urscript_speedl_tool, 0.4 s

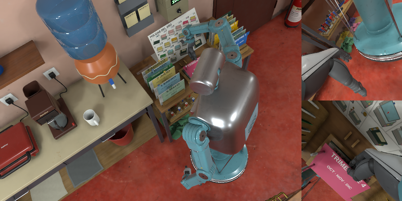R 79 1536 1165, 46 44 -77, -32 89 32, 0, tips 18 47 119, 22 63 127, 4 61 126. L -44 1921 384, 1 99 -14, 7 -14 -99, 96, tips 15 12 123, 21 -106 124, 4 -106 125. Base. Camera 2327, -15 87 48, 99 17 0

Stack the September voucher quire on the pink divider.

speedl(in_tool([0.000, 0.000, 0.000, 0.00, 0.00, 0.00]), a=5) # right
rq_move(225) # right
set_thumb([-0.006, -0.020, 0.003]) # right
set_index([0.000, 0.000, 0.000]) # right
set_middle([0.000, 0.004, 0.001]) # right
speedl(in_tool([0.000, 0.000, 0.000, 0.00, 0.00, 0.00]), a=5) # left
rq_move(0) # left
set_thumb([0.000, 0.000, 0.000]) # left
set_index([0.000, 0.000, 0.000]) # left
set_middle([0.000, 0.000, 0.000]) # left
set_base([0.000, 0.000, 0.000])
